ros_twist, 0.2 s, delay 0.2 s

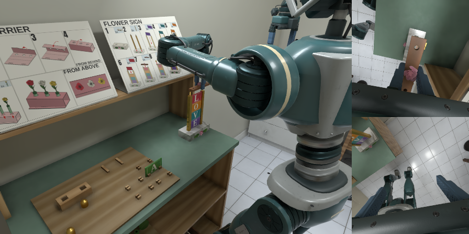R 355 -219 465, 0 0 -100, 0 -100 0, 110. L 531 60 273, 0 0 -100, 94 34 0, 25. Base. Camera -320 621 639, 79 -40 -47, -45 -89 1

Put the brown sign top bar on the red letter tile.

right_twist: {linear: {x: 0.000, y: 0.000, z: 0.000}, angular: {x: 0.00, y: 0.00, z: 0.00}}
right_gripper: {position: 0.110}
left_twist: {linear: {x: 0.055, y: 0.022, z: -0.019}, angular: {x: 0.00, y: 0.00, z: 0.00}}
left_gripper: {position: 0.000}
cmd_vel: {linear: {x: 0.000, y: 0.000}, angular: {z: 0.00}}
